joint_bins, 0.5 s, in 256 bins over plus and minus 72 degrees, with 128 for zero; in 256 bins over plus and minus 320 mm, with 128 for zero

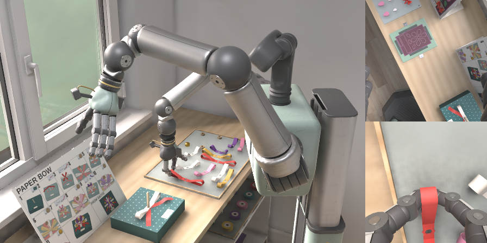R joints 98 72 -126 109 -67 -9 -117, 399 -444 38, -4 -7 -100, -46 -88 9, 3, tips 0 -9 145, 23 103 129, 0 12 147, -23 99 132. L joints 155 13 -132 86 -79 38 -95, 589 196 550, 37 23 -90, 52 -85 -1, 126, tips 0 76 145, 23 -74 147, 0 -74 147, -23 -74 147. Torso joints 725. Base. Camera 339 1317 1167, 0 -89 -45, -100 0 -1

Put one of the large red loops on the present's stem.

135 110 141 128 112 142 164 0 128 131 127 128 124 131 128 123 126 128 123 132 127 129 128 129 129 127 129 255 128 128 128 128 128 128 128 128 128 128 128 128 130 128 128 128
